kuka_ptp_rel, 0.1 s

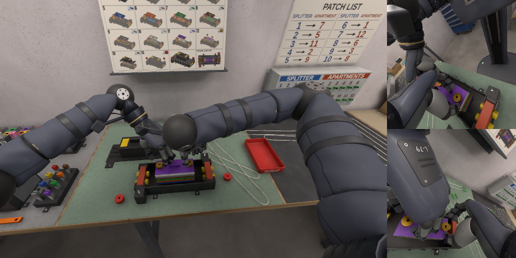R joints 98 35 -94 126 65 -108 122, 460 -137 121, 0 0 -100, 81 -58 0, 38, tips 15 21 124, 24 73 125, 6 73 125, -10 40 66, -22 40 59. L joints 84 12 -77 71 117 -90 -74, 487 -40 118, -1 0 -100, 71 70 0, 38, tips 15 -21 124, 23 -73 125, 6 -74 125, -10 -40 67, -22 -39 59. Torso joints 645. Base. Head -20 39. Camera 131 -30 518, 73 -27 -63, -35 -94 0

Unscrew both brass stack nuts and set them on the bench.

R: PTP_REL {A1 -0.67, A2 -0.02, A3 -0.59, A4 -0.06, A5 -0.92, A6 0.43, A7 0.22}
R: GRIP(33.1)
R: SET_thumb({thumb_x -0.2, thumb_y 3.7, thumb_z 0.0})
R: SET_index({index_x 0.1, index_y -3.4, index_z 0.0})
R: SET_middle({middle_x 0.0, middle_y -4.1, middle_z 0.0})
L: PTP_REL {A1 -0.52, A2 -0.04, A3 -0.17, A4 -0.14, A5 -0.38, A6 0.27, A7 -0.37}
L: GRIP(33.2)
L: SET_thumb({thumb_x -0.1, thumb_y -4.3, thumb_z -0.1})
L: SET_index({index_x 0.0, index_y 4.2, index_z 0.0})
L: SET_middle({middle_x 0.0, middle_y 4.1, middle_z 0.0})
